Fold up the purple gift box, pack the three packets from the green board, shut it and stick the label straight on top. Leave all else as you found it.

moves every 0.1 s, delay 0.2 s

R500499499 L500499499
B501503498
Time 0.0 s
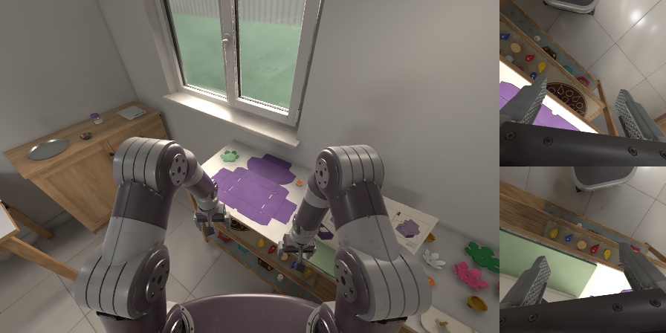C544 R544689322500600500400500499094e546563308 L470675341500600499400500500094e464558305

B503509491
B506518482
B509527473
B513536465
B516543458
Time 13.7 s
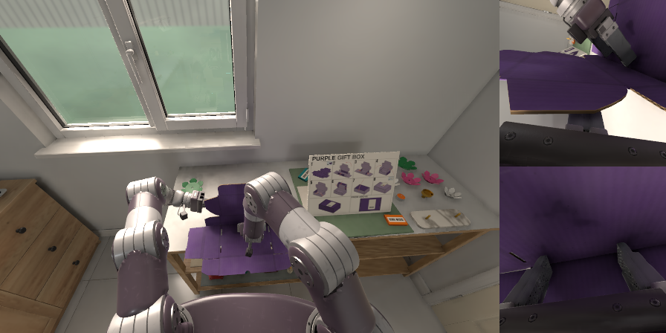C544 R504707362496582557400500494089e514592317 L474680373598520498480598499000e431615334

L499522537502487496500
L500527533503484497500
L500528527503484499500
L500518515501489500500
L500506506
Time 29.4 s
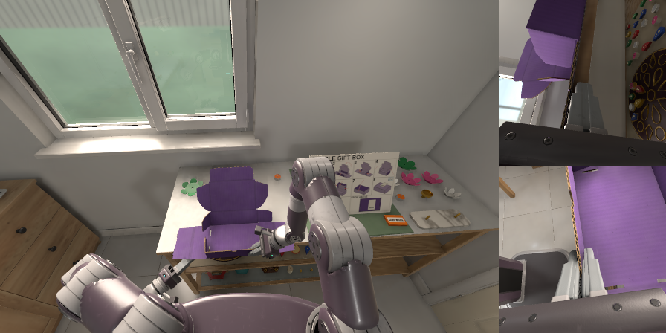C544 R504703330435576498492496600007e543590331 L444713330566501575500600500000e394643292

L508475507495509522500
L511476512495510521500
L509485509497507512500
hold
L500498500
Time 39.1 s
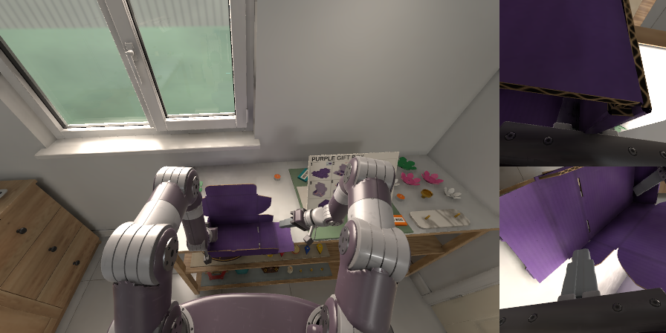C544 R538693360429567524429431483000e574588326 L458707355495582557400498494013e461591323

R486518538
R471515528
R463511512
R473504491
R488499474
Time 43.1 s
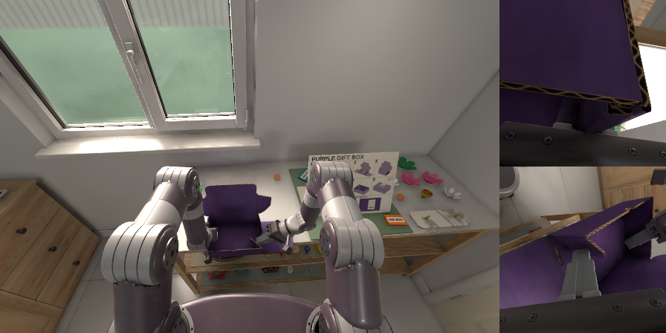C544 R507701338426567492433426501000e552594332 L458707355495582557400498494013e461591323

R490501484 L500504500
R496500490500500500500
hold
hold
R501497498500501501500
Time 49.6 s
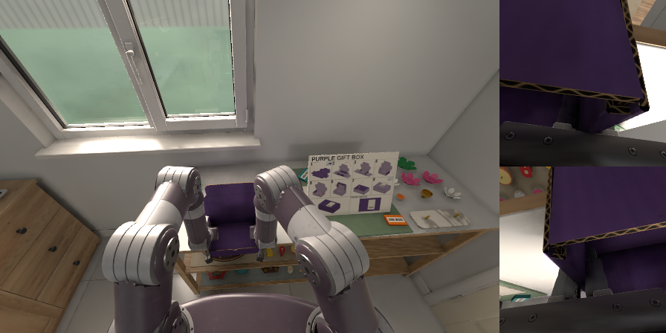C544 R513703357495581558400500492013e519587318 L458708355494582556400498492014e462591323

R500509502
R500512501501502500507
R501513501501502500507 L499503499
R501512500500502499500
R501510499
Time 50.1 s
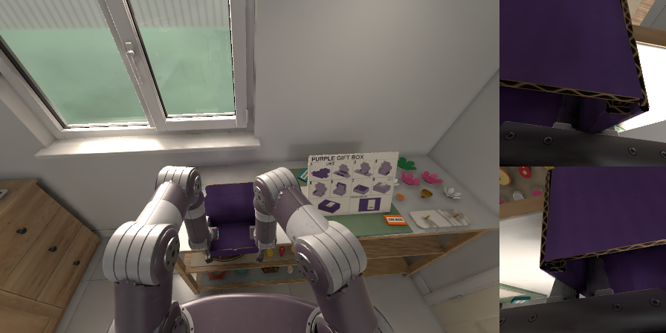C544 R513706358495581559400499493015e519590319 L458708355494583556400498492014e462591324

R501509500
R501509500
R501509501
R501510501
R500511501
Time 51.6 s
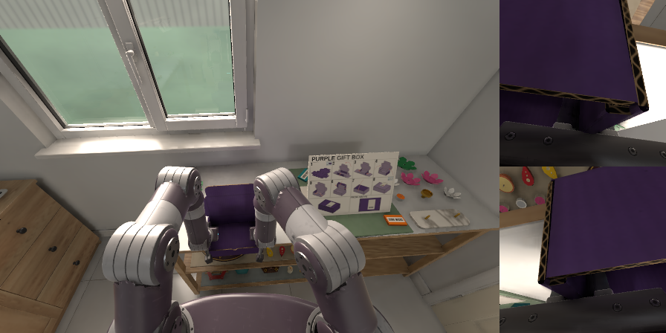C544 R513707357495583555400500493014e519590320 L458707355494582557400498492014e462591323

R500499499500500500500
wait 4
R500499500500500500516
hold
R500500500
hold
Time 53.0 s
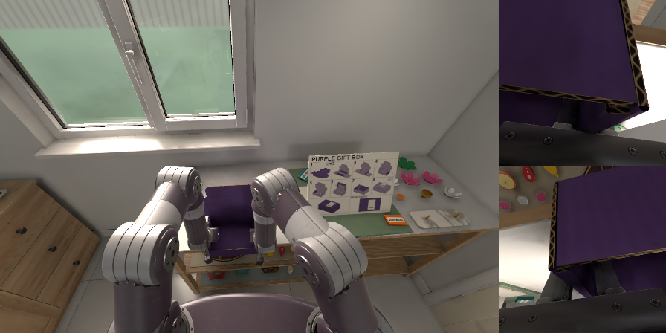C544 R514701352497581559400500494030e517586316 L458707355494582557400498493013e462591323

R505465487500506499500 L507504514
R506469498501512498500 L513504524
R505478510503520500500 L516504529
R504490519504527502540 L516503529
R503501523505533502540 L516503529
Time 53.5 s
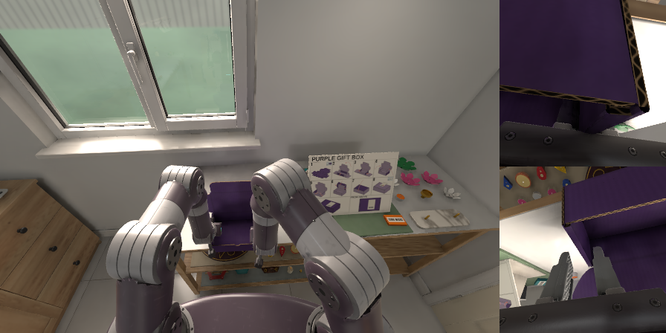C544 R516685348508579561401500512030e517571306 L463708363496583556400498495013e465591325

R501508522507535502540 L513503523
R499512519509533502514 L506503512
R498506510506519501500 L501503504504499501516
R499492495498492498500
R500481483494473496500 L501497496
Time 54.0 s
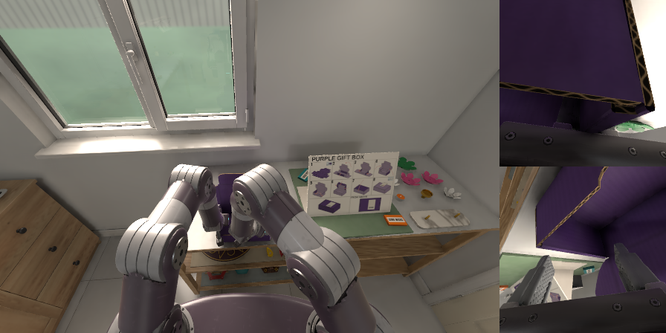C544 R516687358536574557420493560082e508579309 L468707371496583556400498495030e469592325

R500478477494466496500 L502482485
R498479471495465497500 L502471477501499501500
R495479464493465500500 L501469478496499499500
R495483467493472502500 L499473481493500498500
R499492482496486501500 L499475483491500498500
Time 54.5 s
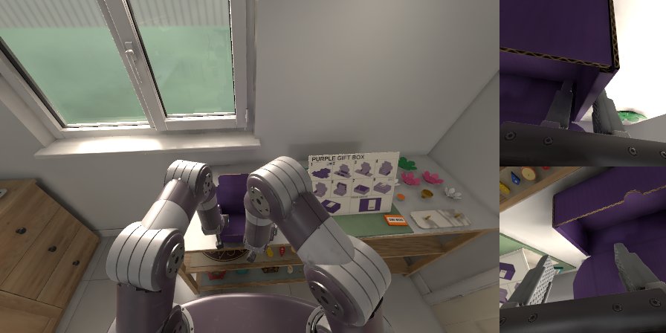C544 R515676343501579561400501501082e520563299 L468696363495584554400498494030e469581320

L493474488496501497520
R499500501499500500500 L481470498508503496500
L472466504516504495500
L471464505519505494500
L473465507514511497500
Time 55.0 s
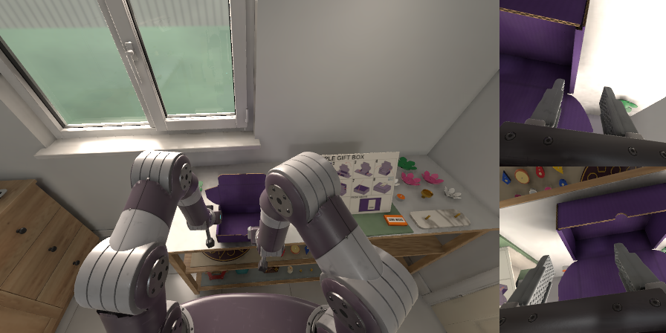C544 R514675340497581559400500494082e524560296 L461682360503580560400504499050e459568309

L477467512502522504500
L479470514494529509500
L480475511493527511500
L482478509493524510500
L488481510495524508500
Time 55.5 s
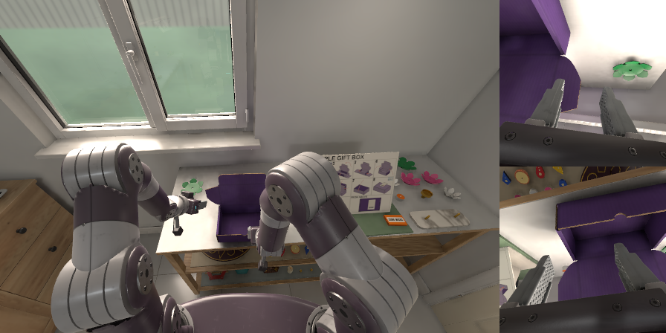C544 R515675340497581559400500494082e524560296 L449665366522578558407499537050e444557303

L496485510497528506500
L503488509498531504500
L505490508499531503500
L505490509499531502500
L505489509499531502500
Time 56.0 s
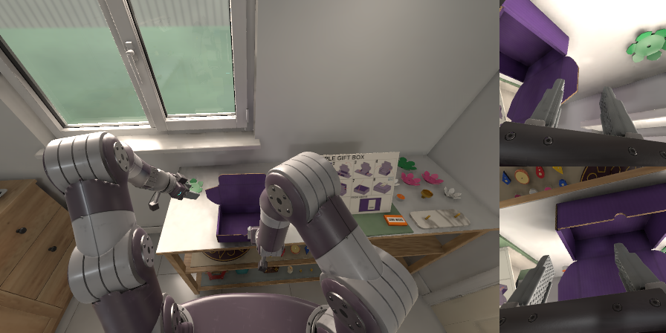C544 R515675340497581559400500494082e524560296 L447657372540584537439494579050e440557307

L504489508499531502500
L504489508499531502500
L503492506499525502500
L502496502499513501500
hold
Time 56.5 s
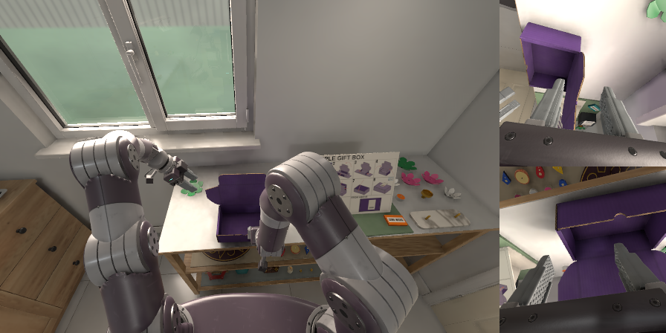C544 R515675340497581559400500494082e524560296 L448652377549587509492495600050e438565316

R501499498
hold
hold
hold
R501502500498502502500
R503506501494506506500
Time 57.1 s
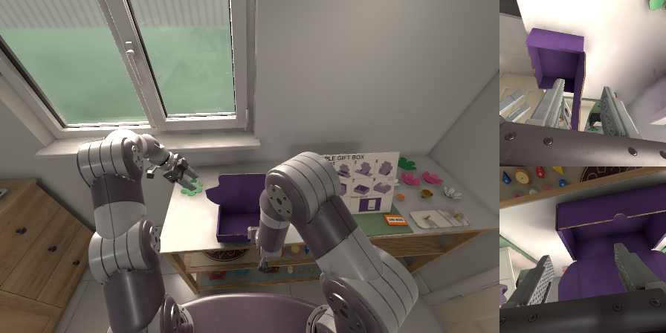C544 R515675340497581559400500494082e524560296 L448651377550586507495495600050e438566317

R506512504489513511500
R512517506484520515500
R521518506479526515500
R534516504475531513500
R548512501474534509500e536508520
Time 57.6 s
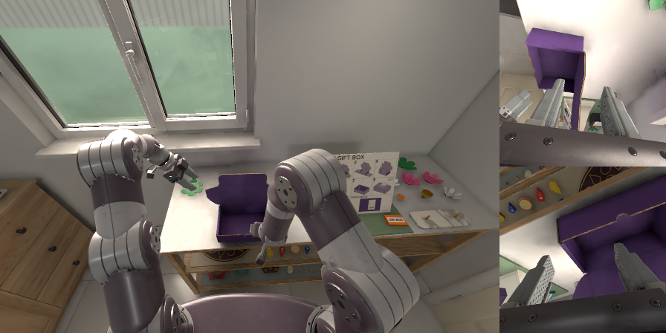C544 R518681343494590542403484520082e532562303 L448651377550586507495495600050e438566317

R561507496475536503500e538507519
R570503491477536497500e538506517
R569499487480532493500e534506511
R559495486485526491500e527506504 Le500501500
R542495488490518492500
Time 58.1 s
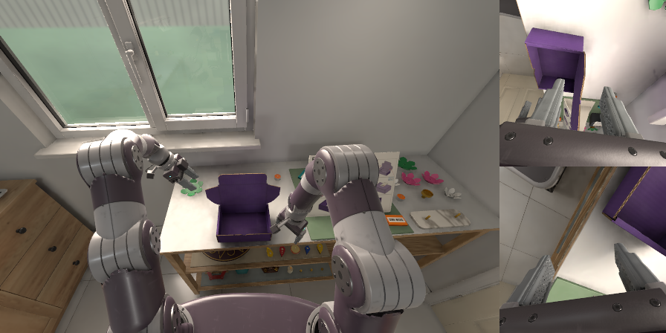C544 R549685342500600500439500579082e552565311 L448651377550586507495495600050e438566316

R520496492495509495500
R505498497
hold
hold
hold
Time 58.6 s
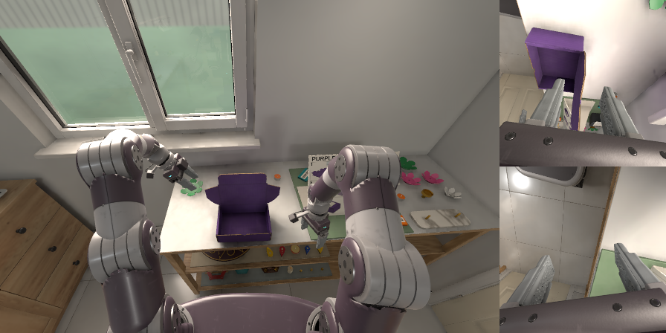C544 R564684338507599486459516590082e557566312 L448651377550586507495495600050e438566316

R500500499500500500500
hold
R500499499 B499498503
B497495508
B495492515
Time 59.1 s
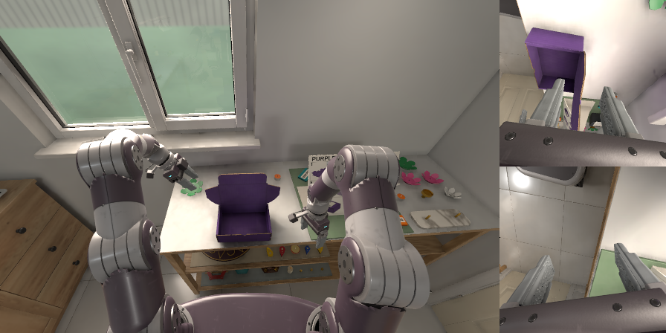C544 R564684338508599486459516590082e557566312 L448651377550586507495495600050e438566316

B493488522
B491484528
B490480534
B488476540
B486473545
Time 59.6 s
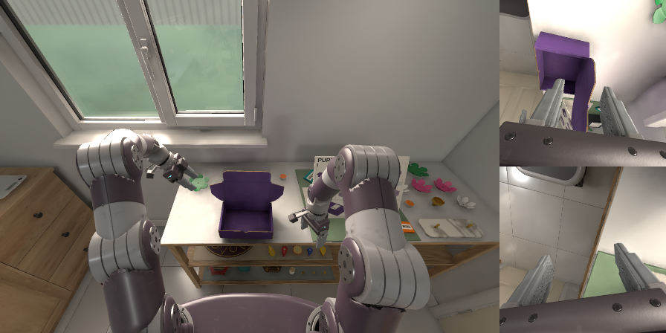C544 R564684338508599486459516590082e557566312 L448651377550586507495495600050e438566318

B485470550
B484468556
B482465561
B481462565
B480459569
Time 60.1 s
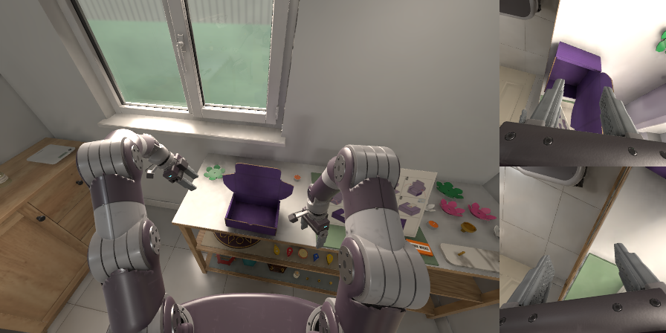C544 R564684338508599486459516590082e557566312 L448651377550586507495495600050e438566316

B479457572
B478456575
B478454577
B478453580
B477451582
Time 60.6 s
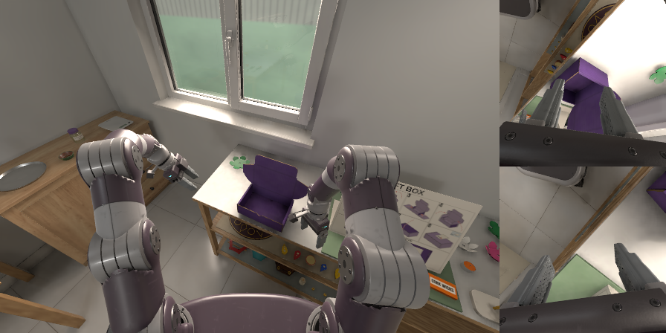C544 R564684338508599486459516590082e557566312 L448651377550586507495495600050e438566320

B476451583
B476451583
B477451583
B477451583
B477451582
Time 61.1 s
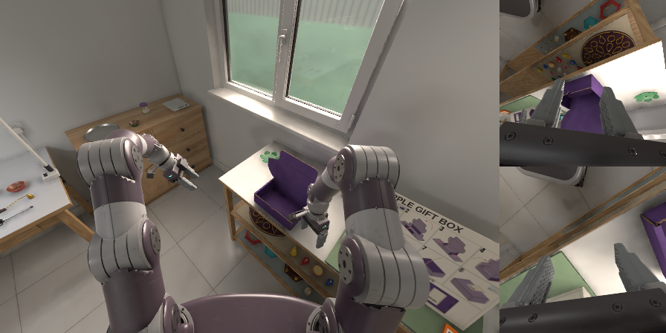C544 R564684338508599486459516590082e557566313 L448651378550586507495495600050e438566317

B477452581
B478454578
B478455576
B479456573
B480459570
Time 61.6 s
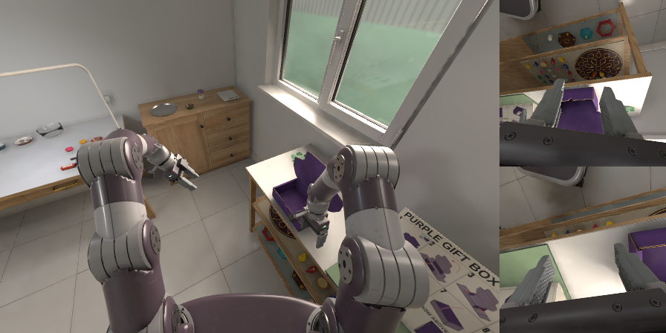C544 R564684338508599486459516590082e557566312 L448651378550586507495495600050e438566317

B481461567
B481463562
B483466557
B484469553
B486473548
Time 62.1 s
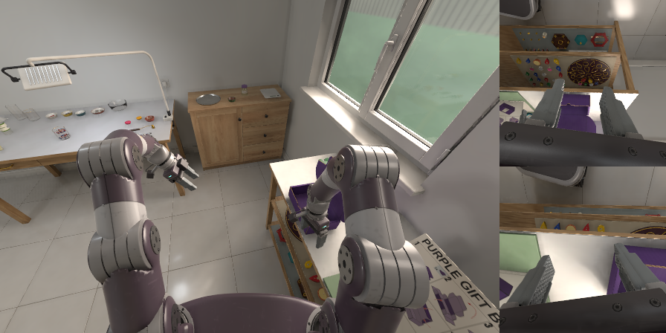C544 R564684338508599486459516590082e557566312 L448651378550586507495495600050e437566319

B487476542
B489479536
B491482530
B493486524
B494490517
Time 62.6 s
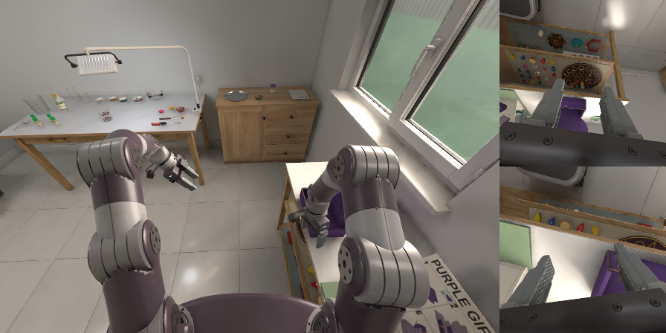C544 R564684338508599486459516590082e557566312 L448651378550586507495495600050e438566317

B496494511
hold
hold
hold
R520484495501502499500
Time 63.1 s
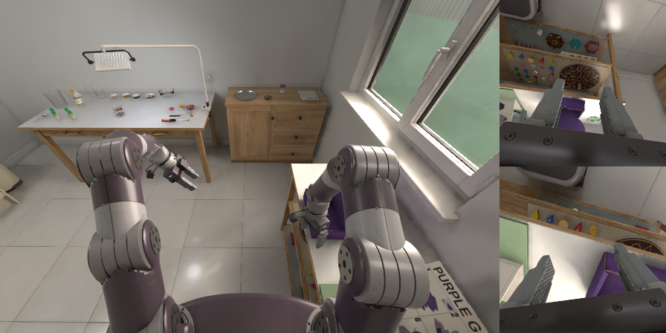C544 R564684338508599486459516590082e557566312 L448651378550586507495495600050e438566317

R540468490502504498500
R547460488505505498500
R547459488507505497500
R547459489508504495500
R548460490508504494500
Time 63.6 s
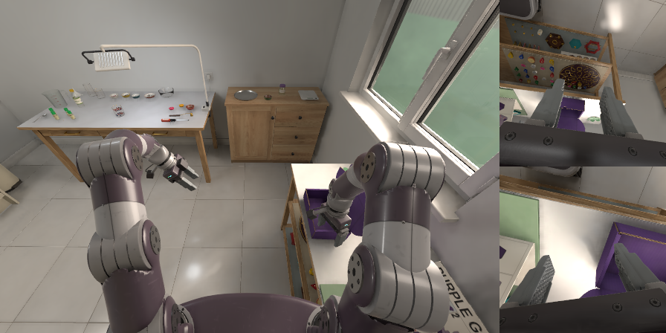C544 R583668334509599493466510593082e565555298 L448651377550586507495495600050e437566316

R551462490507504493500
R554467489505505493500
R558479488501505493500
R561493487497506494500
R561506487495508496500
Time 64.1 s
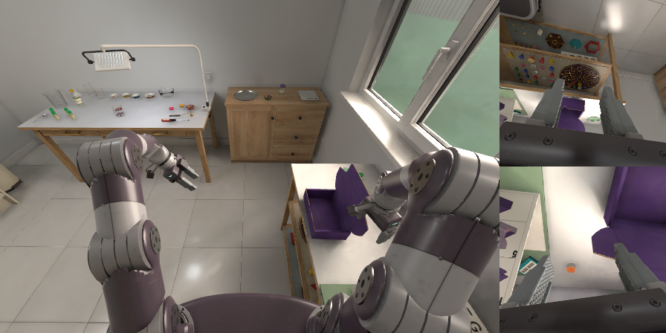C544 R615650329521598501475504597082e570548285 L448651378550586507495495600050e438566317

R560517486494511498500
R557523482496514498500
R552526478498517499500
R547526469500521500500
R541526462502524500500
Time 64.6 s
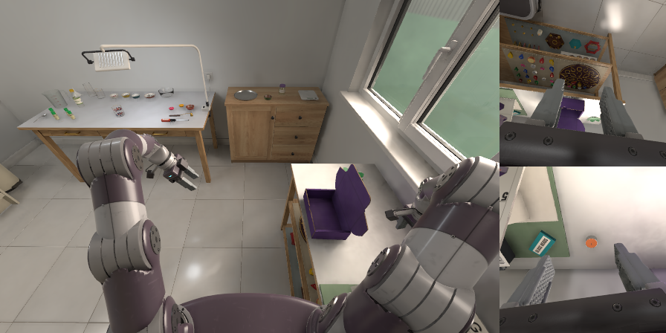C544 R645661319520597489501511599082e590560291 L448651377550587507495495600050e437566316

R533525455504528500500
R526525450506531501500
R518527447507532501500
R511530449506531501500
R506536459505525501500
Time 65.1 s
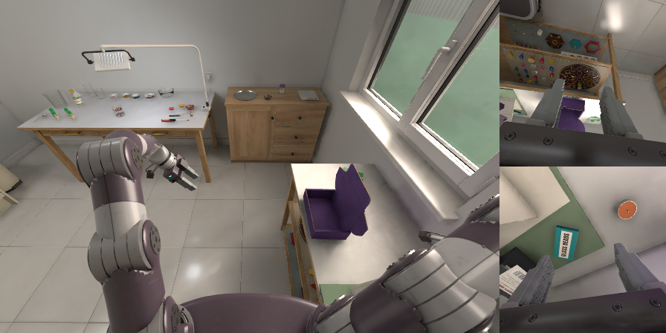C544 R661676294510599490553503585082e607570282 L448651377550587507495495600050e437566317

R502539470504518500500
R500525484502510499500
R499508494
hold
R498499499500500500500
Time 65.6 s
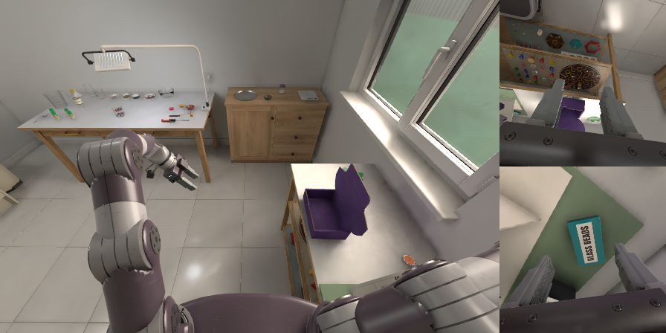C544 R662689283508599492570500571082e614579275 L448651378550587507495495600050e437566317

R499499499
hold
R500501499500500500494
R504512498
R507523497500499500500
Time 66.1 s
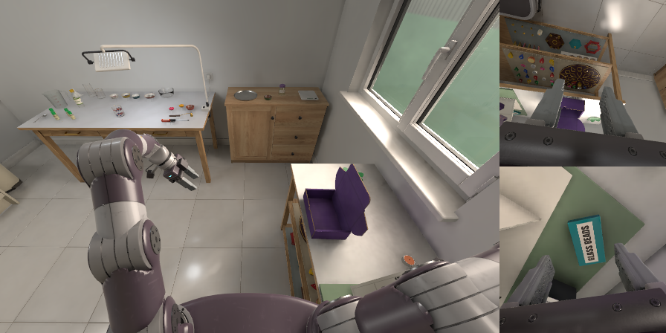C544 R662689283507599492570500571076e614579275 L448651378550587507495495600050e437566317

R507528497
R505529497
R502524498
R500516498
R499510498
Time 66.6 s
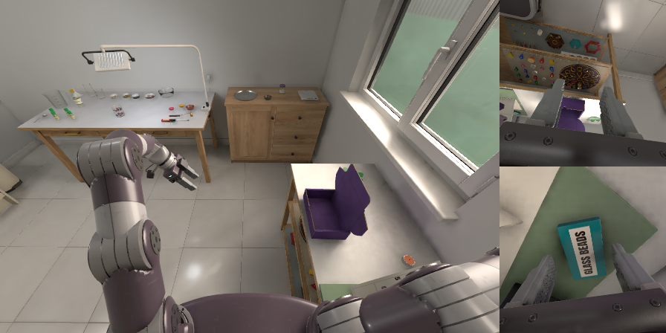C544 R665705282507599492570501572076e620591275 L448651378550587507495495600050e437566317

R500506499
R500503499
R499500499500499499475
hold
hold
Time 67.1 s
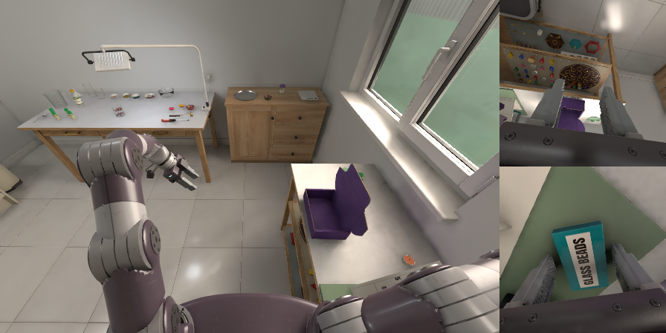C544 R666707282508599493569500572059e621594275 L448651378550587507495495600050e437566317

hold
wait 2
R498481504498495501500
R495461510495487502500
R492449519491477501500
R490447527487469501500
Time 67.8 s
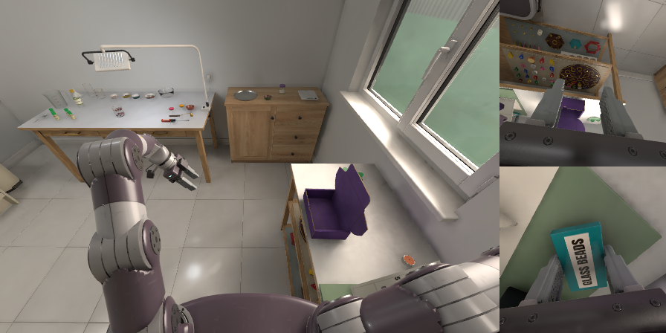C544 R664697285508599488558505581054e618588277 L448651378550587507495495600050e437566317

R489447533484466500500
R487449536484467498500
R482451537486473495500
R477452536489480493500
R468454534495490491500
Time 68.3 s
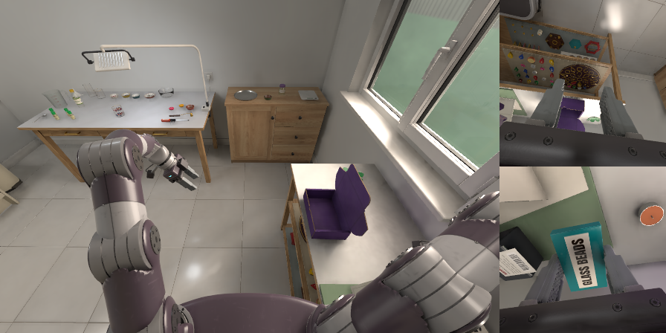C544 R656669304525592471508528596054e602571290 L448651377550587507495495600050e437566316

R461458531503499490500
R453463526511510490500
R448468522517519492500
R446475521522525495500
R445481521525529497500
